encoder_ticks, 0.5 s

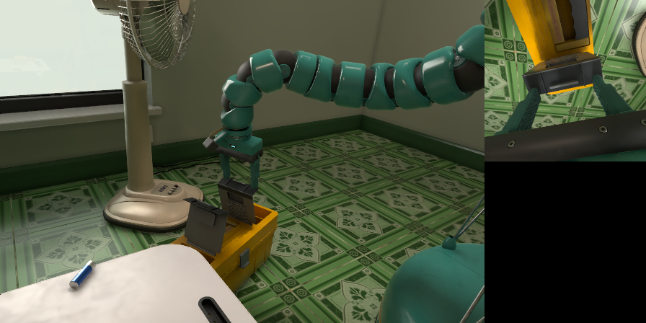R joints -33 9 29 17 42 -36 -57, 622 -235 277, -6 -16 -98, 93 -37 0, 76. Torso joints 231. Camera 471 554 663, 17 -91 -39, -98 -21 5
1676,2147,2377,2243,2531,1634,1405,76,231

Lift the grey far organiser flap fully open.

1685,2150,2379,2250,2539,1624,1413,76,231
